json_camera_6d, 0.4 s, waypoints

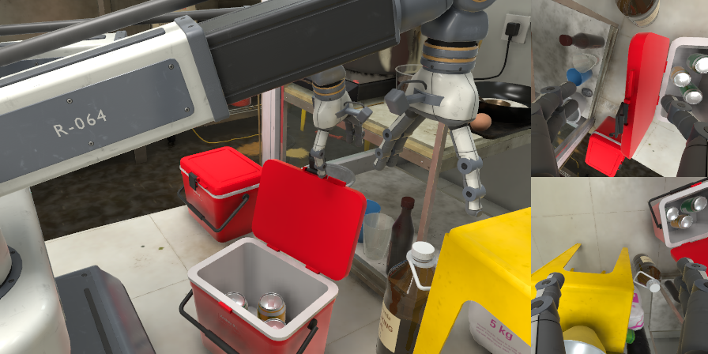R 212 3 601, 0 89 46, -51 -39 76, 126, tips 0 -75 146, 12 74 147, -12 74 147. L 151 -47 942, 21 74 63, -66 59 -47, 99, tips 0 58 146, 12 -57 147, -12 -57 147. Camera 864, 0 -89 -46
{"right": {"position": [0.212, 0.003, 0.601], "rotation": [-0.860, 0.230, -0.456, -0.510, -0.393, 0.765], "gripper": 0.126, "thumb": [0.000, -0.075, 0.146], "index": [0.012, 0.074, 0.147], "middle": [-0.012, 0.074, 0.147]}, "left": {"position": [0.151, -0.047, 0.942], "rotation": [0.725, 0.317, -0.611, -0.656, 0.588, -0.474], "gripper": 0.099, "thumb": [0.000, 0.058, 0.146], "index": [0.012, -0.057, 0.147], "middle": [-0.012, -0.057, 0.147]}}

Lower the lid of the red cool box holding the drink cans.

{"right": {"position": [0.212, 0.032, 0.615], "rotation": [-0.860, 0.231, -0.455, -0.510, -0.393, 0.765], "gripper": 0.126, "thumb": [0.000, -0.075, 0.146], "index": [0.012, 0.074, 0.147], "middle": [-0.012, 0.074, 0.147]}, "left": {"position": [0.152, -0.018, 0.957], "rotation": [0.725, 0.317, -0.611, -0.656, 0.588, -0.474], "gripper": 0.099, "thumb": [0.000, 0.059, 0.146], "index": [0.012, -0.058, 0.146], "middle": [-0.012, -0.058, 0.146]}}
